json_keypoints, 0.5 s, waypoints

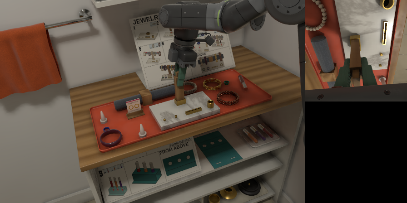R 456 393 118, -9 18 -98, -89 -46 -1, 17. Base. Camera -316 321 569, 81 18 -56, 15 -98 -11
{"arm": {"points": [466.3, 371.5, 235.7, 472.3, 401.6, 118.2, 439.3, 384.6, 118.0]}, "base": [0.0, 0.0, 0.000]}

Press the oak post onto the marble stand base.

{"arm": {"points": [467.5, 370.9, 229.7, 469.0, 399.5, 112.2, 442.9, 386.0, 112.3]}, "base": [0.9, -0.5, 0.000]}
